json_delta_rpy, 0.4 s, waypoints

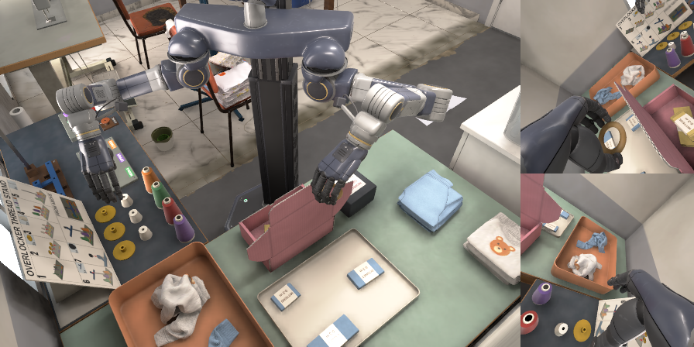R 502 -292 295, 0 0 -100, 82 57 0, 96, tips 15 -12 123, 21 106 124, 4 106 125, -13 107 122, -28 104 102. L 444 287 332, 9 0 -100, -75 66 -7, 51, tips 15 -13 125, 21 -79 125, 4 -79 125, -12 -73 122, -28 -76 109. Base. Camera 1034 331 1077, -61 -23 -76, -26 96 -8

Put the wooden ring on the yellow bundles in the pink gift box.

{"right": {"position": {"x": 0.1, "y": -0.1, "z": 0.1}, "index": {"index_x": 0.0, "index_y": -0.1, "index_z": 0.0}, "ring": {"ring_x": 0.0, "ring_y": -0.1, "ring_z": 0.0}}, "left": {"position": {"x": -4.4, "y": -94.9, "z": 26.5}, "rotation": {"roll": -1.9, "pitch": -2.3, "yaw": 7.2}, "grip": 0.38, "thumb": {"thumb_x": 0.4, "thumb_y": -12.3, "thumb_z": -1.1}, "index": {"index_x": -0.5, "index_y": 7.4, "index_z": -0.7}, "middle": {"middle_x": 0.1, "middle_y": 3.9, "middle_z": -0.8}, "ring": {"ring_x": 0.0, "ring_y": 0.1, "ring_z": 0.0}, "little": {"little_x": 0.1, "little_y": 0.1, "little_z": 0.0}}, "base": {"forward": -0.2, "left": 0.0, "turn_left": 0.0}}
